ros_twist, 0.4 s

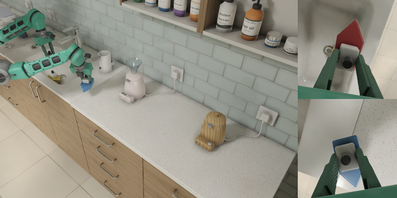R 357 -435 941, 30 19 -93, 53 -85 0, 35. L 344 -98 973, -1 -20 -98, -100 0 1, 35. Base. Camera -322 -1488 1830, 57 49 -65, 65 -76 0

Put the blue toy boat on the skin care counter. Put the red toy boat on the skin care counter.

right_twist: {linear: {x: -0.003, y: -0.177, z: -0.001}, angular: {x: -0.01, y: 0.00, z: -0.63}}
right_gripper: {position: 0.029}
left_twist: {linear: {x: -0.013, y: -0.177, z: -0.001}, angular: {x: -0.04, y: -0.01, z: -0.01}}
left_gripper: {position: 0.029}
cmd_vel: {linear: {x: 0.000, y: 0.000}, angular: {z: 0.000}}
